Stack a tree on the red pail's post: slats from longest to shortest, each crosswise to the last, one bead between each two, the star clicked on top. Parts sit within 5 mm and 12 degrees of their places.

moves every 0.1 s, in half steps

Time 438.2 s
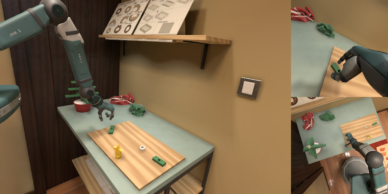C518 R447611469490597524592500539023t515520624i515573626m507544574e406478423

R514518475530542511500
R514518473533540508500
R512518473534538506500
R509516476530532505500
R509512482525524503500
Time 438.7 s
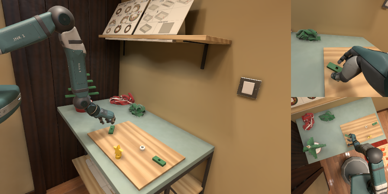C518 R450615464496585552600500508023t515520624i515573626m507544574e412484423

R507508488515514501500
R502502494
hold
hold
hold
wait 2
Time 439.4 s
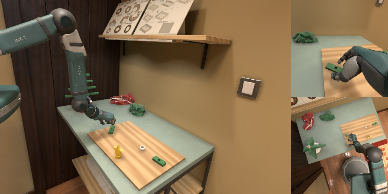C518 R451616464498583555600500504023t515520624i515573626m507544574e414486423

R516512508
R530524516500502500500
R529534515
R517534506
R506534500
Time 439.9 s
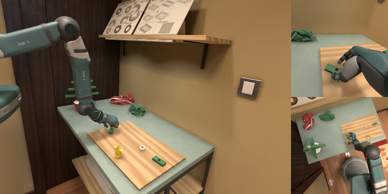C518 R456622466498583555600500503023t515520624i515573626m507544574e417493425

R503530499
R501520498
hold
hold
hold
Rt500505500i500494500
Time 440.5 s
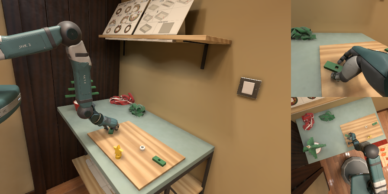C518 R456626466498583555600500503023t516520624i515573626m507544574e418497426

hold
Ri500494500
Rt500504500i500494500
Rt500504500i500494500
Rt499504500i500494499
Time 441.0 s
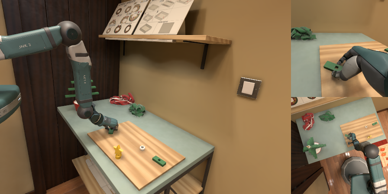C518 R456626466499583555600500503014t516526624i516566626m507544574e418497426

Rt499500500i500497499
Rt500504499i501493498
Rt500509498i501490497m500500497
Rt500508498i501491498
R500502500502502501500t500505499i500495499m500500497
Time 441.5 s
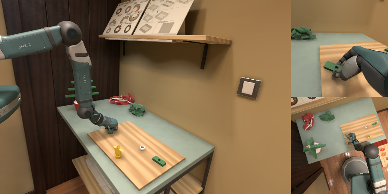C518 R456626466498583555600500503012t516527624i515563625m507544572e418497426

R500502500509506499500m500500497
R499504497518512498500i501495499m500500497
R497506497526516499500m500500497
R498506495530518499500t500506498i501494498m500500497
R500506496529516498500t500507498i501492498m500500497
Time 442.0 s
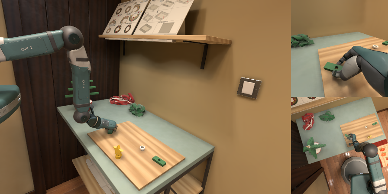C518 R456626466505573568600500493012t516527624i516564626m507544568e420502427

R501504498522512498500t500508498i501491497m500500497
R501504498513506499500t500510498i501490497m500500497
R500502500t500511498
Rt500512497i501489497m500501498
Ri502489497
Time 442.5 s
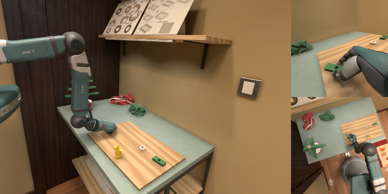C518 R456626466510565575599500487012t516527624i515563625m507544564e421506427

R502496501t500511497
R499472502
R495442507500498500500t500509498i501491497
R480422525498492499500t500505499i500494499
R462420546497486501500t500504499i500495499m500500501
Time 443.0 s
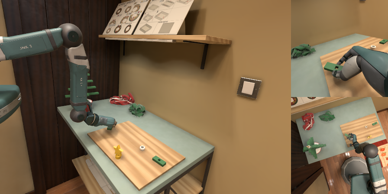C518 R454616468508566575599500489012t515527624i515563625m507545563e417497426

R450422560496482500500i501495499m500499502
R446422565496480500500t500506499i501493498
R443420566496478500500t501507499i501492498m500500501
R443422568496480500500t501509498i501491497m500501499
R442422570496480500500t501510497
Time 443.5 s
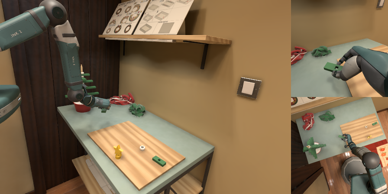C518 R441597483496569573600500506012t515527624i515563625m507545564e402477427

R441424568496480500500t501511497i502489497
R441422568496480499500t501511497
R441422568496480499500m500500499
R443422568496480499500
R442422570496480499500
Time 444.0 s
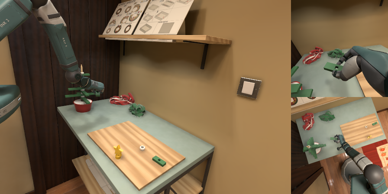C518 R426577500484571568597500524012t515527624i516563625m507545563e386463423

R441422568496480499500
R441420568496482499500
R441422568496482500500
R441422568496482499500
R441422568496482499500
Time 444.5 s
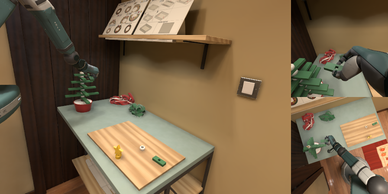C518 R412557517474574562592500539012t515527624i516563625m507545563e375455417

R441422568496482499500
R441422568496484499500
R441426568496484499500
R435438572498482499500
R431458577499482497500
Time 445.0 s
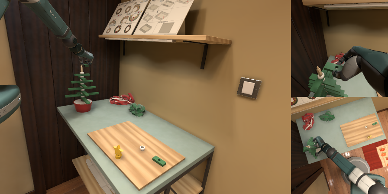C518 R396539534466576555585500552012t515527624i516563625m507545563e368454417

R437484571500486500500
R451504557500490500500
R471506532500494500500
R488502510
Rt502507499i501492498
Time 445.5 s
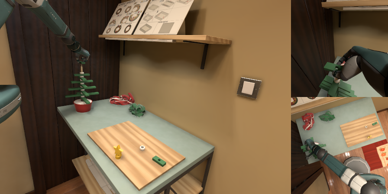C518 R386537546462577551580500559012t515527624i516563625m507545563e367457424

R499500497502500501500t501504500i500496499m499500501
Rm499499502
Rt500505499
R500500500m500499502
hold
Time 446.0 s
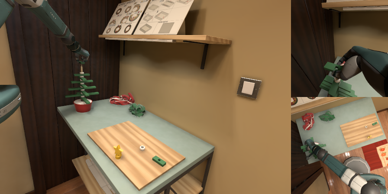C518 R386537545462577552581500559012t516527624i515564626m506544564e367457423

hold
R502514501
R503530499503500499500
R503538499
R503538499
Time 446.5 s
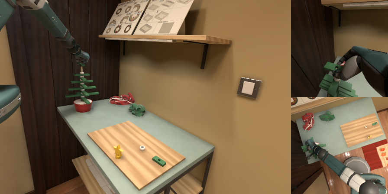C518 R386542546462576552580499559012t516527624i515564626m506544565e367459425

R500542500
R500546500
R500544500
R501534498
R501518498
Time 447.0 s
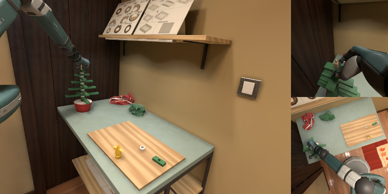C518 R386553546462576552581499559012t516527624i515564626m506544565e368462430

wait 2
Rt500503499i501496499
Rt500501500i500499500
Rt500499500i500501500
Rt500497500i500503500
Rt500495500i500505500
Rt500494500i500507500m500500502
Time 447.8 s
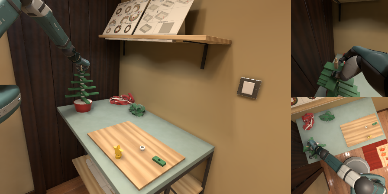C518 R386553545462576552581499559017t516524624i515567626m506544565e368463430

Rt500498500i500505500m500500504
Rm500500506
Rm500500506
Rm500500505
Rm500500502
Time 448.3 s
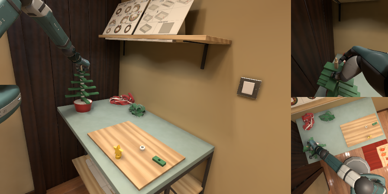C518 R386554545462576552581499559021t516522624i515572626m506544573e368463430

Rm500500502
hold
R501498496t500499500i500501500
R514484480500504500500
R530470460499508502500
R548472439499512502500
R563490423497514501500
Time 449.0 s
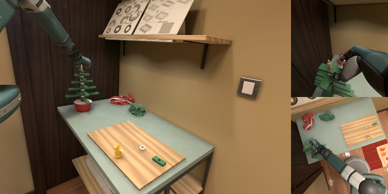C518 R392549538464576554583500555022t516521624i515573626m506543574e369458424

R574520415496516499500
R580544410496518499500
R586556406496520499500
R587558404496520499500
R587556404496520499500
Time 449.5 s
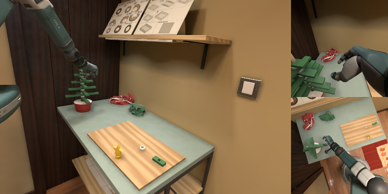C518 R412559516474578557591500542022t516521624i515573626m506543574e375455417

R587558404496522499500
R589558405496522499500
R589558405496522499500
R589556405496524499500
R587556404496524499500
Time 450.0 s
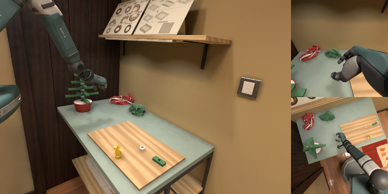C518 R433574492486579559597500523022t516521624i515573626m506543574e386458416

R589556405496524499500
R589558403496526499500
R589558403498526499500
R588556402496526499500
R588556402496524499500
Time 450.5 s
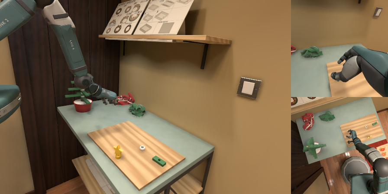C518 R455588469499581559600501502022t516521624i515573626m506543574e401466414

R589556403496524499500
R589558403496524499500
R590556401496524499500
R588556401497524501500
R588556402497524501500
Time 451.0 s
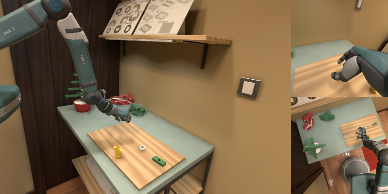C518 R477602445511582555598500481022t516521624i515573626m506543574e418477407

R588556402496522500500
R584554405496520499500
R570544420498518499500
R551534438498512499500
R528518464498506499500
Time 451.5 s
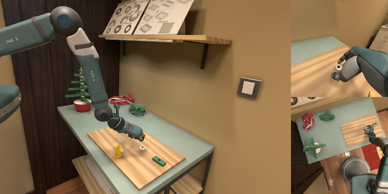C518 R495615425519584551594500465022t516521624i515573626m506543574e429490397

hold
hold
hold
hold
hold
hold
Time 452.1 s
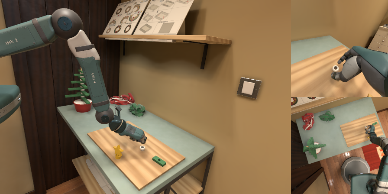C518 R497616423520584551593500464022t516521624i515573626m506543574e430491396

R519510501500502500500
R533522502
R532532501
R519534501
R507534498
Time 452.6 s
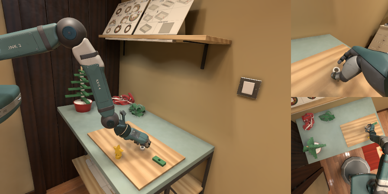C518 R502622424520584551593500464022t516521624i515573626m506543574e433497397

R503532499
R501520498
hold
hold
hold
Rt500505500i500494500
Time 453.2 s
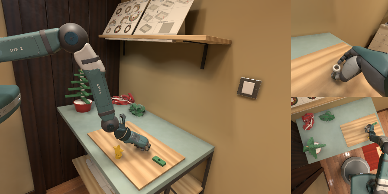C518 R503626423520584551593500463022t516521624i515573626m506543574e434501397

hold
R500500500i500494500
Rt500504500i500494500
Rt499503500i500494500
Rt499504500i500493500
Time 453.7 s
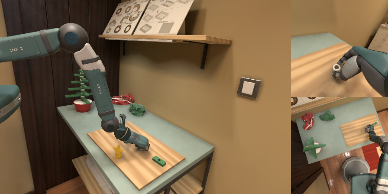C518 R503626423520584551593500463013t516526624i515566626m506543574e434501397

Rt500502499i500496498
Rt501507498i501492497m500500498
Rt501512497i502489496m500500497
hold
R499494502t501512497m500500497
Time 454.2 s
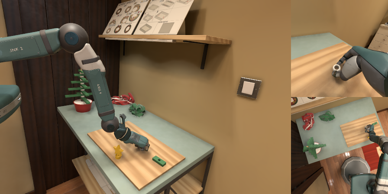C518 R503626423520584551593500463012t515527624i516563625m506544572e434501397

R496470505i501489497m500500497
R486444514500498500500m500500497
R465432536500492500500
R444438560500486500500m500500497
R432442575500482500500
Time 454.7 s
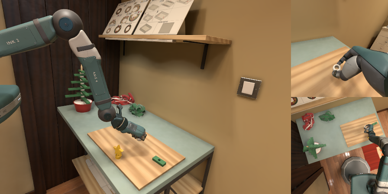C518 R496613430518584552595500468011t515528624i515564625m507544568e428489399

R428444578499482502500
R428444578499480502500m500500497
R428444580500480500500
R427444582500480500500
R427444582500480500500m500501498
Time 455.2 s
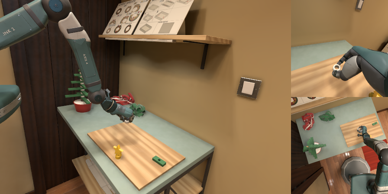C518 R478599449509584554599499485011t515528624i515564625m507544564e415475407

R428444580500478500500
R428444580500478500500
R428444580501478503500
R427444582501480503500
R425444581502478501500
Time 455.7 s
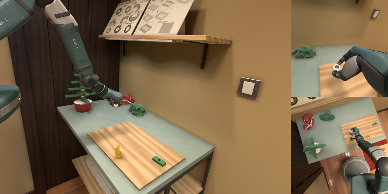C518 R460585468498584554600500503012t515528624i515564625m507545563e401464411

R425444581500478500500
R426444579500478500500
R428442580500478500500
R426442579500478500500
R426444579499478502500
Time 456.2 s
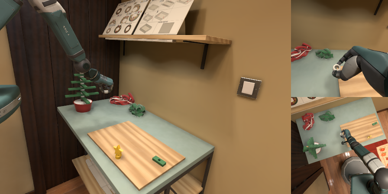C518 R442570487488584553597500522012t515528624i515564625m507545563e387457412

R426444579501480503500
R426444579502480501500
R426444579500480500500
R426444579500480500500
R426442579500480500500
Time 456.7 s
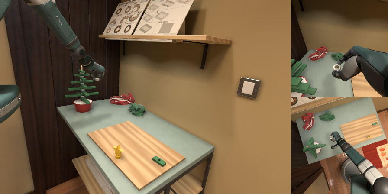C518 R424556507479584550592500539012t515528624i515564625m507545563e377453412

R424444578500480500500
R425444577502482501500
R425442577502482501500
R425442577500482500500
R424446578500482500500
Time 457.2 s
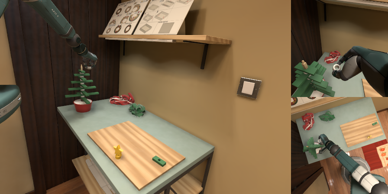C518 R405542526471584545584500554012t515528624i515564625m507545563e370453414

R423460580502482501500
R423476582502484501500
R430494572500486500500
R445508556500488500500
R467510531
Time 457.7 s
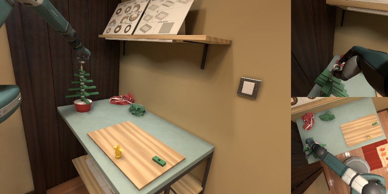C518 R388537544465584541576500565012t515528624i515564625m507545563e367458424

hold
hold
R499498497502500501500
hold
hold
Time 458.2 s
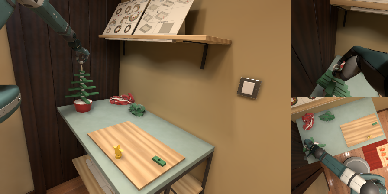C518 R386537546464584541575500566012t515528624i515564625m507545563e367458425

R500500500
hold
hold
R502514501
R503528499502500501500
R503536499
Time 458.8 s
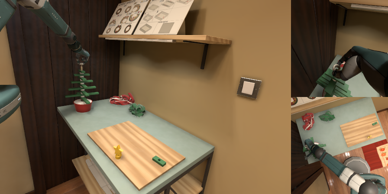C518 R386541546464584542576500565012t515528624i515564625m507545563e367459426

R500534500502500501500
R500532500
R500530500
R501532498
R501530498
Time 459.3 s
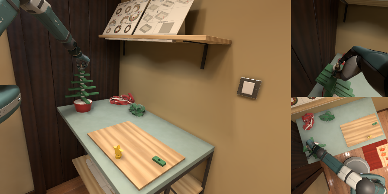C518 R386549546464583542576499565012t515528624i515564625m507545563e368461429

R500518500
hold
R501502498500500500500
hold
Rt501508498i501491498
Rt500503499i500497499
Rt500499500i500501500
Rt500497500i500503500
